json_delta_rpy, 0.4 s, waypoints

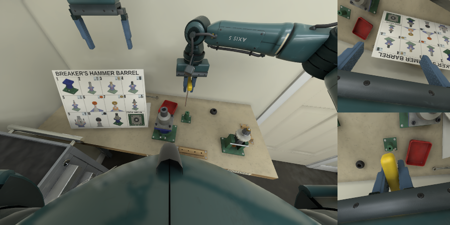R 500 -81 234, 1 0 -100, 4 100 0, 17. L 499 184 407, 0 0 -100, 0 100 0, 110. Base. Head 0 50. Camera 107 0 545, 64 0 -77, 0 -100 0

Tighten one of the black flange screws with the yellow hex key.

{"right": {"position": {"x": -71.3, "y": 99.0, "z": 104.4}, "rotation": {"roll": -0.4, "pitch": 0.5, "yaw": 20.7}, "grip": 0.00}, "left": {"position": {"x": -0.1, "y": 0.0, "z": 0.1}}, "head": {"pan": -0.1, "tilt": -0.1}}
